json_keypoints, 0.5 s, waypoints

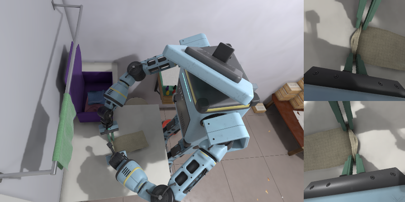R 475 45 17, -12 44 -89, 97 23 -2, 11. L 451 146 16, 8 -44 -89, -97 -24 3, 10. Base. Camera 419 498 1139, -18 -54 -82, -98 12 13
{"right": {"points": [490.0, -7.1, 123.4, 460.1, 41.9, 16.9, 490.1, 49.0, 16.2]}, "left": {"points": [441.2, 198.8, 123.3, 436.5, 142.1, 16.5, 466.1, 149.4, 15.7]}, "base": [0.0, 0.0, 0.000]}

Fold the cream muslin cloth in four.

{"right": {"points": [486.5, -8.5, 120.7, 459.5, 40.8, 14.0, 482.8, 46.3, 13.3]}, "left": {"points": [434.8, 198.0, 119.2, 434.1, 141.9, 12.5, 457.0, 147.6, 12.0]}, "base": [0.0, -0.1, 0.000]}
